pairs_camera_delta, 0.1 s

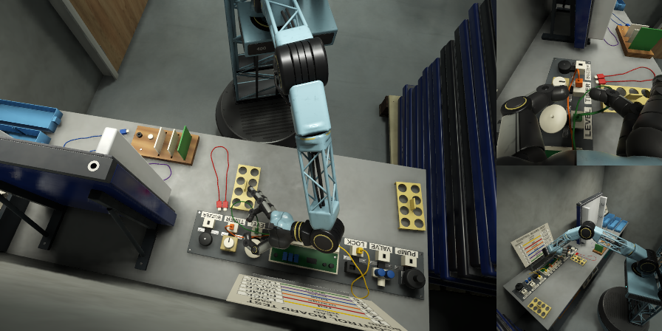R -5 207 1007, -83 5 55, 16 -93 32, 33, tips 0 -29 158, 30 124 157, 0 27 160, -30 125 157. Base. Camera 1140, -3 -37 -93

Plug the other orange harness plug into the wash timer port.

position x=-4 y=-9 z=-3 rotation rx=-0.8 ry=-4.9 rz=-12.6 grip=-1 thumb thumb_x=+0 thumb_y=+0 thumb_z=+1 index index_x=+0 index_y=+0 index_z=+0 middle middle_x=+0 middle_y=+1 middle_z=+0 ring ring_x=+0 ring_y=+0 ring_z=+0
